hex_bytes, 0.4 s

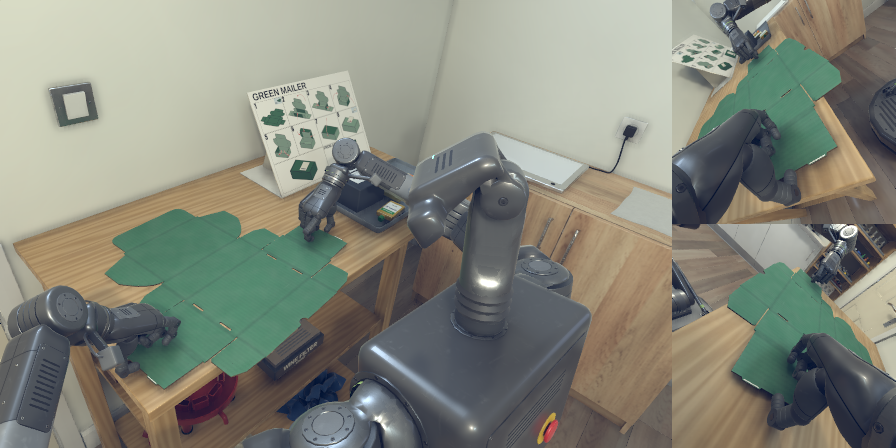R 18 665 908, -4 100 -7, -58 -8 -81, 31, tips 17 14 108, 16 78 107, 6 43 75, -10 40 67, -21 39 59. L -263 664 514, 5 100 7, -58 9 -81, 31, tips 17 -14 108, 16 -78 108, 6 -44 74, -10 -40 66, -21 -39 60. Base. Camera 1531, 5 56 82, 100 -9 0

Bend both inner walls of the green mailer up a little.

80A85D732B0A80A7FDB6E7FA80C7FE8008008008008007F280080080080080080080E7A37394EE7FF811B758027F07F7800800800800800800800800800800800800800800800
